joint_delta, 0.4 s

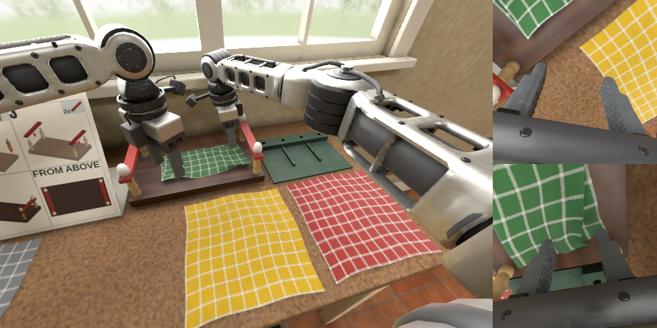R joints 90 8 -90 39 86 -93 -56, 601 -133 69, -2 -9 -100, 100 -6 -1, 44. L joints 99 19 -90 89 98 -93 16, 453 38 137, 0 -1 -100, -80 -60 0, 59. Torso joints 309. Base. Head -18 42. Camera 120 -26 408, 71 -23 -67, -31 -95 0

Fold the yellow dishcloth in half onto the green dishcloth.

R510565534637523498573509 L499500499500499500500500 B500500500
